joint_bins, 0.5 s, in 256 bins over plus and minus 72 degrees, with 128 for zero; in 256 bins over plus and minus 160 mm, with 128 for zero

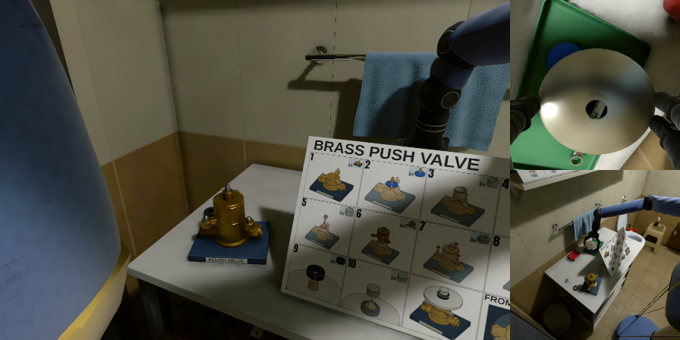R joints 69 44 -87 79 -65 -16 95, 881 -359 862, 18 4 -98, 89 41 18, 127, tips 0 -74 178, 15 75 179, -15 76 179. Torso joints 873. Camera 69 -281 1276, 84 36 -42, 37 -93 -4

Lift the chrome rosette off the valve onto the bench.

125 126 131 122 128 123 146 188 128 129 128 128 126 128 128 128 128 128
